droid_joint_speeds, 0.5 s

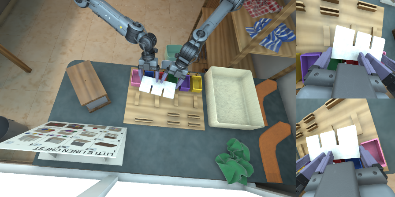R joints 16 27 -80 106 1 -65 80, 301 20 97, 39 23 -89, 9 -97 -21, 84. L joints -35 10 -19 117 5 -54 23, 288 141 97, 42 -15 -89, 8 -97 21, 84. Torso joints 580. Base. Camera 707 102 796, -38 -6 -92, -32 94 7

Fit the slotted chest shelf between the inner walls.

[0.03, 0.35, -0.26, 0.24, 0.67, -0.08, 0.13, 0.15, 0.33, -0.09, -0.27, -0.21, -0.19, -0.16, -0.20, 0.15, -0.001, 0.000, 0.000, 0.000]
